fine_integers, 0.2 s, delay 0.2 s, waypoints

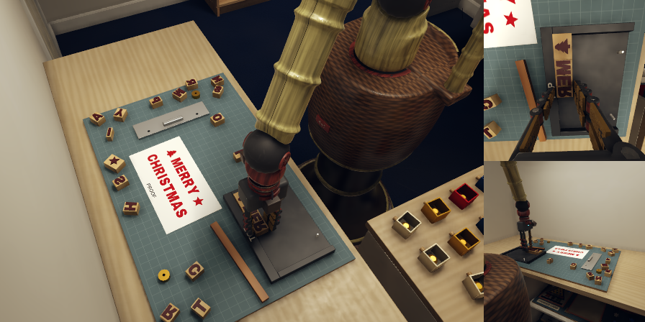R 557 208 52, 0 0 -100, -100 8 0, 40. Base. Camera 821 562 887, -31 -51 -80, -86 52 0
55708,20809,5233,21328,-23046,62,4045,0,0,0

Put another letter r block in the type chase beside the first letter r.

56334,20948,7311,21258,-23123,65,4442,-14,-23,-7
